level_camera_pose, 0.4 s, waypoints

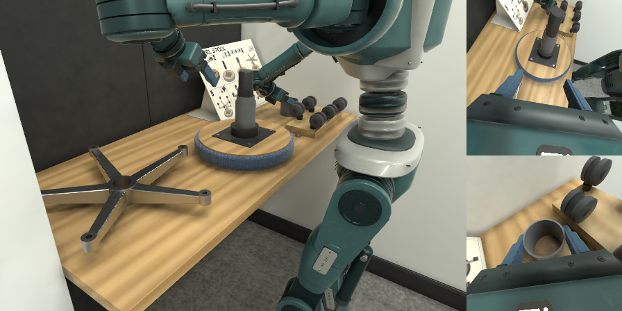R 243 454 1412, 74 54 40, 47 -1 -88, 71. L -86 219 866, 37 70 61, 85 0 -52, 82. Base. Camera 507, 0 45 89, 100 -1 0
R561614603574554540547499412071 L479555466537570561585500448082 B500500500

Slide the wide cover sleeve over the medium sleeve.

R561612603574554540547499412062
